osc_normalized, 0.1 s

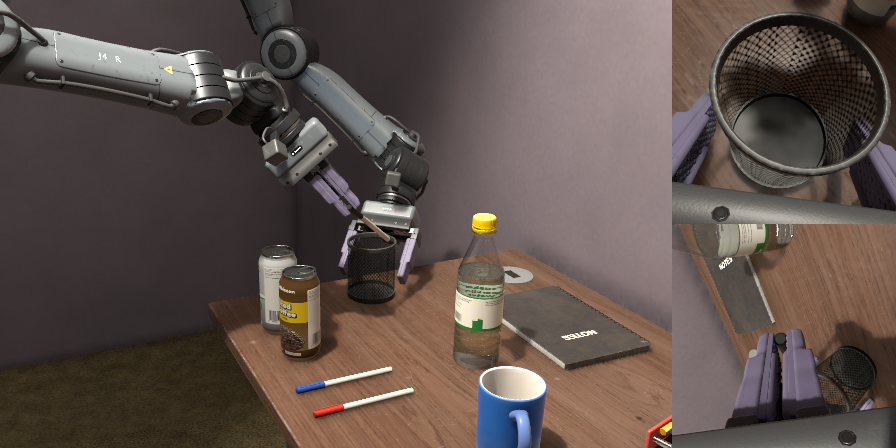R 431 -142 938, 63 21 -75, -67 -36 -65, 8. L 422 12 772, -3 -77 -64, -100 4 0, 94. Base. Camera 788 -1109 1269, -34 88 -33, 93 36 0

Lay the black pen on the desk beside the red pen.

[0.036, -0.105, -0.058, 0.086, 0.030, -0.069, 0.90, 0.000, 0.000, 0.000, 0.000, 0.000, 0.000, -1.00, 0.000, 0.000, 0.000]
